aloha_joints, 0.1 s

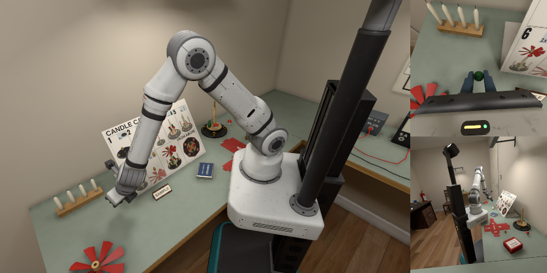R joints -32 36 118 -79 25 126, 564 205 85, 50 -19 -85, -36 -93 0, 22. Torso joints 519. Base. Camera 156 649 725, 15 -80 -58, -98 -18 -1
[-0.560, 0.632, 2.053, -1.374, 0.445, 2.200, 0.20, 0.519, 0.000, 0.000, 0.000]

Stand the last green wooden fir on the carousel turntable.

[-0.494, 0.464, 2.189, -1.372, 0.410, 2.096, 0.00, 0.519, 0.000, 0.000, 0.000]
